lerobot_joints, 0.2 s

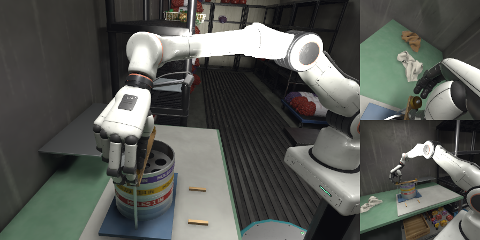R joints 3 47 50 13 81 -97, 807 97 232, 1 0 -100, 47 88 1, 36, tips 21 38 177, 34 96 178, 9 95 177, -14 57 94, -30 55 85. Torso joints 556. Base. Camera 817 531 571, -23 -87 -43, -97 23 6
{"j1.pos": 2.6, "j2.pos": 47.3, "j3.pos": 50.2, "j4.pos": 12.9, "j5.pos": 80.8, "j6.pos": -97.3, "grip.pos": 27, "thumb_x.pos": 21.1, "thumb_y.pos": 37.8, "thumb_z.pos": 176.9, "index_x.pos": 33.7, "index_y.pos": 95.5, "index_z.pos": 177.7, "middle_x.pos": 8.6, "middle_y.pos": 95.4, "middle_z.pos": 177.4, "ring_x.pos": -13.9, "ring_y.pos": 57.2, "ring_z.pos": 93.9, "little_x.pos": -30.0, "little_y.pos": 55.5, "little_z.pos": 84.8, "t1.pos": 556.4, "forward.pos": 0.0, "left.pos": 0.0, "turn_left.pos": 0.0}

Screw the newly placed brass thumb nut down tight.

{"j1.pos": 3.0, "j2.pos": 55.1, "j3.pos": 36.8, "j4.pos": 8.0, "j5.pos": 94.8, "j6.pos": -107.2, "grip.pos": 23, "thumb_x.pos": 21.1, "thumb_y.pos": 42.8, "thumb_z.pos": 175.9, "index_x.pos": 33.7, "index_y.pos": 92.5, "index_z.pos": 177.7, "middle_x.pos": 8.6, "middle_y.pos": 92.4, "middle_z.pos": 177.4, "ring_x.pos": -13.9, "ring_y.pos": 57.1, "ring_z.pos": 94.0, "little_x.pos": -30.4, "little_y.pos": 55.5, "little_z.pos": 84.2, "t1.pos": 556.4, "forward.pos": 0.0, "left.pos": -0.1, "turn_left.pos": 0.0}
